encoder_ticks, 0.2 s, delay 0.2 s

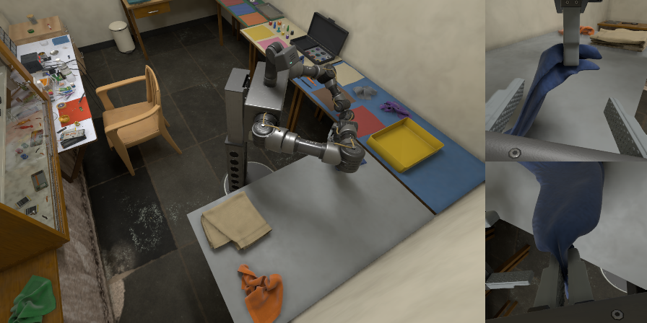R joints 95 15 -105 110 -57 -6 19, 476 -10 920, 9 33 -94, -25 -91 -34, 6. L joints 70 35 -107 80 -1 55 -136, 506 71 906, -27 -95 -14, -93 29 -22, 88. Torso joints 734. Base. Camera 126 -976 2038, -12 55 -83, 98 22 1
3134,2219,856,3294,1400,1982,2260,6,2845,2450,828,2963,2034,2679,496,88,734,0,0,2048

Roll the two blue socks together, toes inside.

3134,2220,856,3295,1401,1981,2260,4,2865,2431,795,2938,2087,2694,354,88,734,0,0,2048
